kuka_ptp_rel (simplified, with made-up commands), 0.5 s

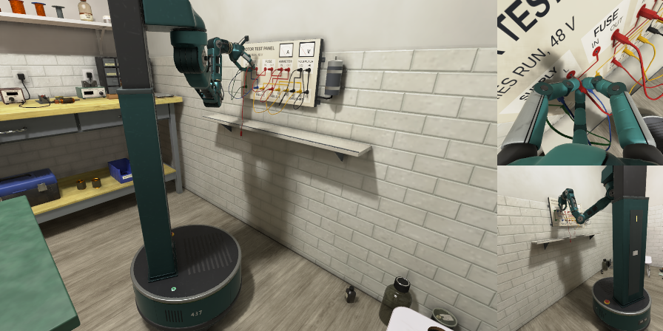R joints -64 52 116 -39 -87 157, 458 386 1118, 78 0 -63, -48 -64 -60, 8, tips 0 -10 151, 11 6 152, -12 7 153. Torso joints 518. Base. Camera -40 -1054 1133, 30 88 -37, 95 -32 1

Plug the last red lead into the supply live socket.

PTP_REL {A1 0.15, A2 0.46, A3 -0.78, A4 0.13, A5 0.26, A6 0.19}
GRIP(0.0)
